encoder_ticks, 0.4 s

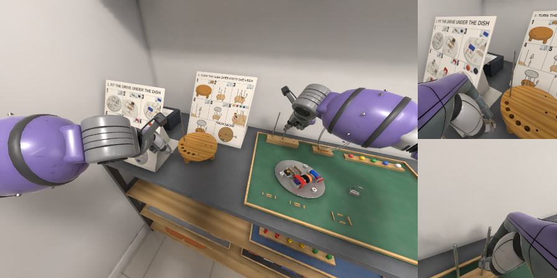R joints 113 51 -85 86 44 -77 114, 671 -334 94, 37 17 -91, 41 -91 0, 0, tips 15 39 125, 16 53 126, 6 43 66, -10 41 58. L joints 109 56 -82 133 40 -83 121, 512 129 118, 27 -42 -87, -84 -55 0, 0, tips 15 -38 124, 16 -55 125, 6 -43 74, -10 -40 66. Torso joints 385. Base. Head 0 39. Camera 186 0 426, 78 0 -63, 0 -100 0
3334,2631,1076,3030,2551,1167,3346,0,15,39,125,16,53,126,6,43,66,-10,41,58,3287,2689,1118,3564,2505,1108,3430,0,15,-38,124,16,-55,125,6,-43,74,-10,-40,66,385,0,0,2048,2047,2492

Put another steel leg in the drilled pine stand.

3364,2684,1108,3158,2566,1083,3372,0,16,47,122,18,45,123,6,44,65,-10,42,57,3287,2689,1118,3565,2505,1108,3430,0,15,-38,124,16,-56,125,6,-44,74,-10,-40,66,385,0,0,2048,2049,2492
